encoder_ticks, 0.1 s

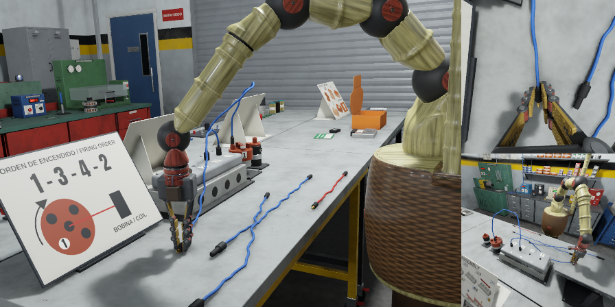R joints -36 43 30 68 0 38 -77, 575 399 21, 0 0 -100, -92 -39 0, 14. Torso joints 339. Base. Camera -94 1177 480, 53 -82 -22, -84 -54 -4
1636,2532,2395,2825,2048,2484,1173,14,339,0,0,2048

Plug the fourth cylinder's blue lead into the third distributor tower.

1644,2501,2394,2846,2048,2496,1188,0,339,0,0,2048
